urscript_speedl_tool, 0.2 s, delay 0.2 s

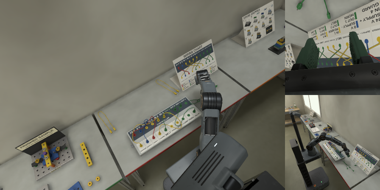R 315 1095 873, 17 89 43, -98 20 -2, 60. Base. Camera 1287, -11 81 58, 99 13 0

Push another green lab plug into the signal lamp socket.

speedl(in_tool([-0.042, -0.004, 0.030, -0.35, -0.10, 1.21]), a=5)
rq_move(93)
set_base([0.000, 0.000, 0.00])
